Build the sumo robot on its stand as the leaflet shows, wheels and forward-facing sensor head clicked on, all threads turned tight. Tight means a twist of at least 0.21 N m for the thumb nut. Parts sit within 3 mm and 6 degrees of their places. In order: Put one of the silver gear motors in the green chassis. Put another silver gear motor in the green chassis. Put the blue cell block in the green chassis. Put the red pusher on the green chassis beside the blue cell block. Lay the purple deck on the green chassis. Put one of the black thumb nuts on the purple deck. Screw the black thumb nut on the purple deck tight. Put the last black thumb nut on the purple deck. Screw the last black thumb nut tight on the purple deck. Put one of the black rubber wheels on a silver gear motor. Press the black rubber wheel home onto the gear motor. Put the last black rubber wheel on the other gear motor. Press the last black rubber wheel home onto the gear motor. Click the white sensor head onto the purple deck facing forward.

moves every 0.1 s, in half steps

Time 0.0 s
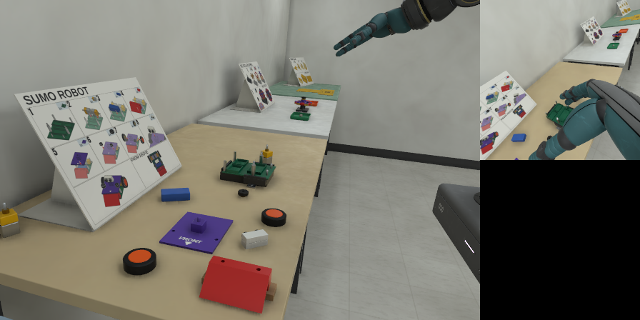C518 R556498432417555491500515599081t513490603i518589604m503590605e671472387

R499500502
B505501498
B518504492
R493502502 B533507485
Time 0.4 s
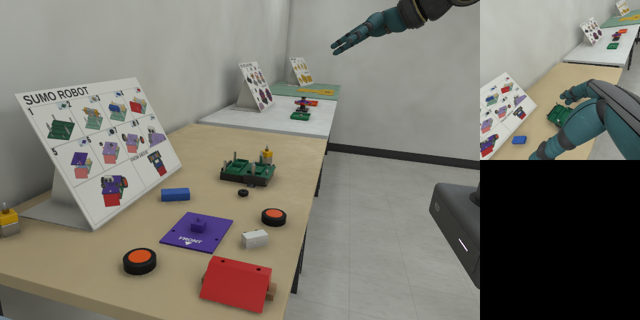C518 R552498433416554493501515599081t513490603i518589604m503590605e668472387

B543509481
B543509481
B535507484
B520504491
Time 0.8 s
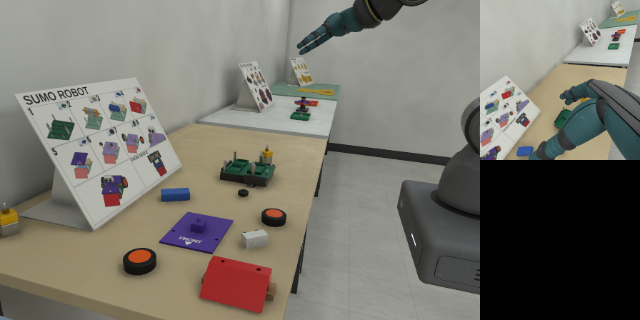C518 R537498438417555497506515599081t513490603i518589604m503590605e650472387

hold
hold
hold
hold
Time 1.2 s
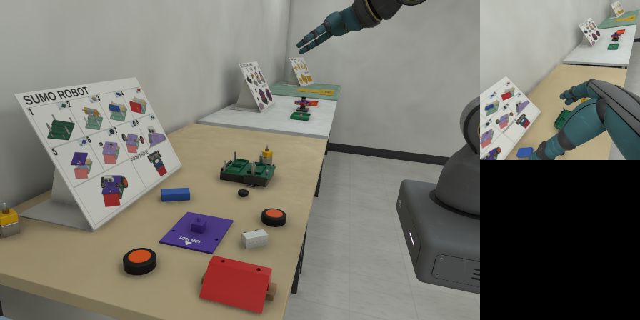C518 R536498439416555497506515599081t513490603i518589604m503590605e648472387

hold
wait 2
R499506502
R499518502e500518500
R499530502e500532500
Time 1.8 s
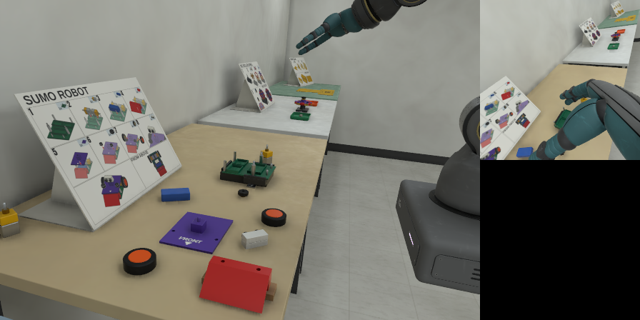C518 R536499439416555497506515599081t513490603i518589604m503590605e648472387

R497536501e499540502
R497528501e499530502
hold
hold
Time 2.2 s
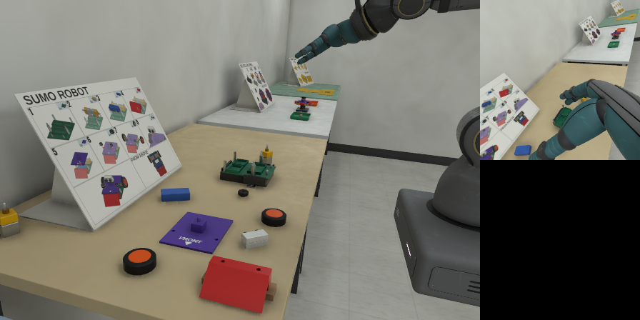C518 R536504439416555497506515599081t513490603i518589604m503590605e648478387

hold
R495502507503498499500
R484508526515486495500t500506501i500494501m500494500
R468518552530472488500t500511501i500489501m500488500
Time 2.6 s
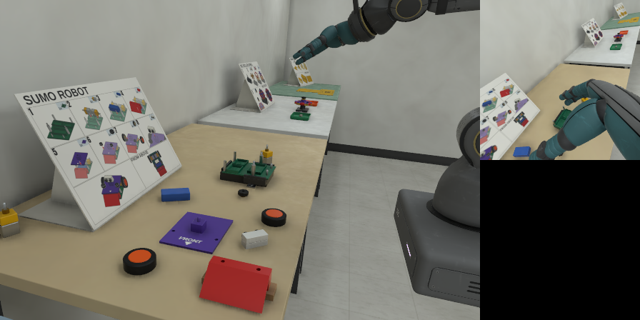C518 R535504441417556496503511599080t513493604i518585605m503586605e648477387

R454532579545460482500t500511501i500488501m500488500
R447544598554452481500t500512500i500489500m500488500
R446558612557452485500t500511500i500489500m500488500
R449568622555454488500t500508500i500495500m500493500
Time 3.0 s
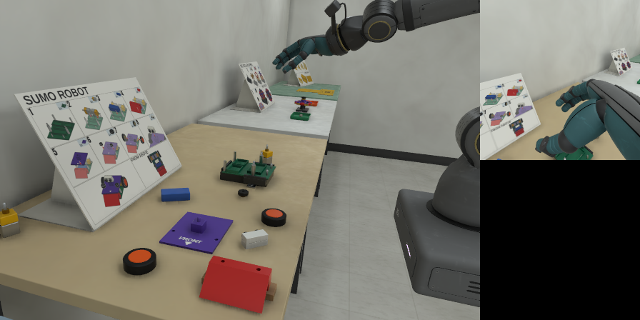C518 R527512456425565493477483596051t513507605i518570606m503571605e638472396

R457580627551462493500t501515499i500491499m500495499
R468588629546472498500t500501500i500499500m500498500
R483594628537484505500t500505500i500496500m500497500
R496600626527496512500t502524494i500483497m500489498
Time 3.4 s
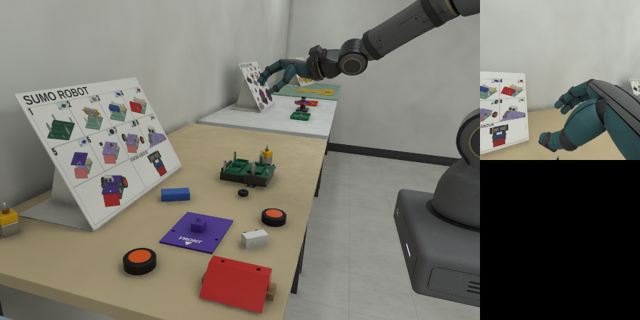C518 R521526476426567498462462584040t513514605i518566605m503567605e617469406

R513606622517512519500t500499500i500499500m500498500
R524610615508526524500
R539610602496542528500
R550610589486556531500
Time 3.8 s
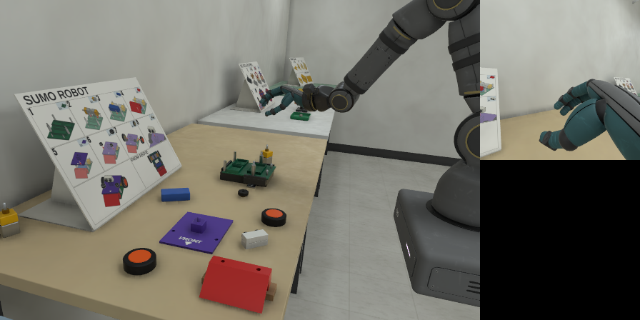C518 R524542493419558508476455586038t513515604i518565605m503565605e601474421

R558602573478564530500m500501500e427548548
R560596556474570529500
R559586541471572528500
R557580531467572526500
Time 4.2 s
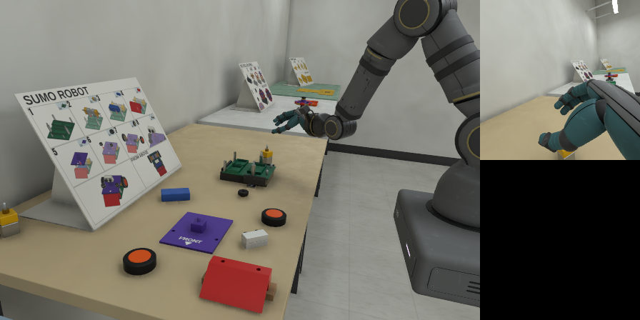C518 R534559506419546535522469592041t513512605i518566605m503566605e590481428

R553578524465570525500
R545578523463570525500
R532586524465564521500
R516590527468556518500
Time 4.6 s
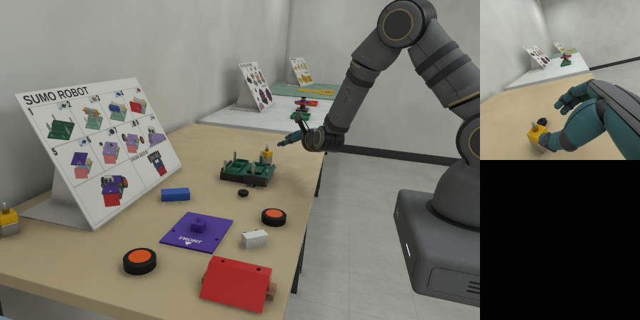C518 R542572511430546555558492581041t513512605i518566605m503566605e583487430

R499582527478540513500
R488566526486524508500
R489540517495512502500
hold
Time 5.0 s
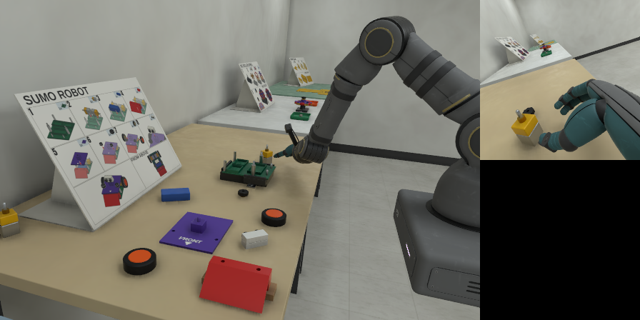C518 R541582515436547561569500572041t513512605i518566605m503566605e577495434

R497506503
hold
hold
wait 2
R484510513
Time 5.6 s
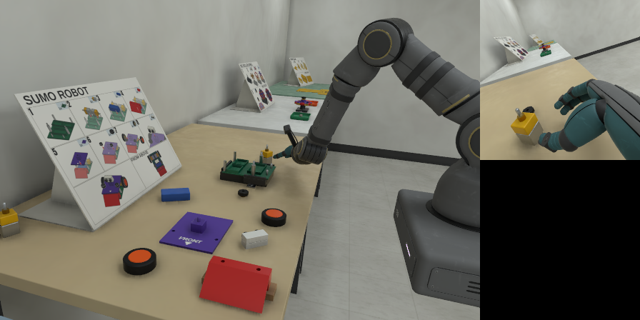C518 R541583515437547561570500572041t513512605i518566605m503566605e576496434

R468520524
R455530535500498500500
R454532538
R462528535
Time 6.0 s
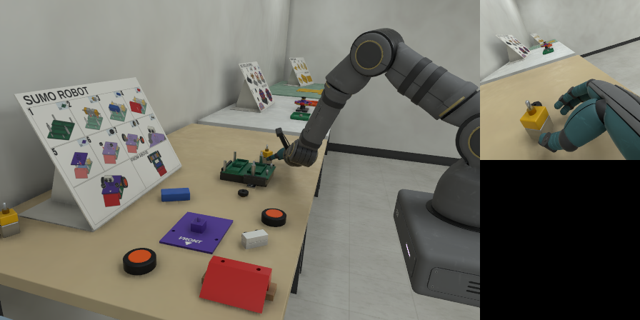C518 R535587519436547561569500572041t513512605i518566605m503566605e573502437

R471522528
R483512517
hold
hold
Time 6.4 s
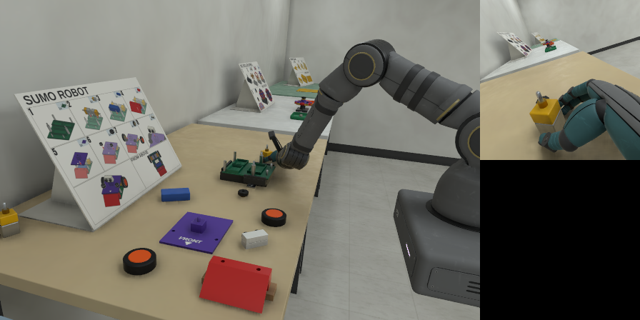C518 R531590523436547561569500572041t513512605i518566605m503566605e571506439

hold
hold
Rt500506500i500495500m500495500
hold
Ri500495500m500495500
